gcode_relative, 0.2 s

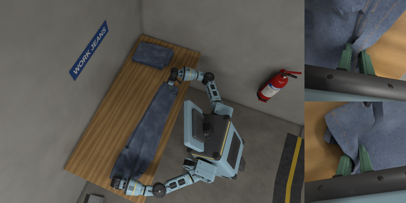R 560 -427 816, 0 21 -98, 0 98 21, 16. L 634 517 818, 5 -20 -98, 0 98 -20, 16. Base. Camera 352 557 2562, 16 -40 -90, -92 -39 0

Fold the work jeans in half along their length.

T1 G91 G1 X0.7 Y3.1 Z0.3 A-0.1 B0.2 C-0.2 S8.7
T2 G91 G1 X0.2 Y-2.4 Z0.9 A0.1 B0.0 C0.0 S8.2
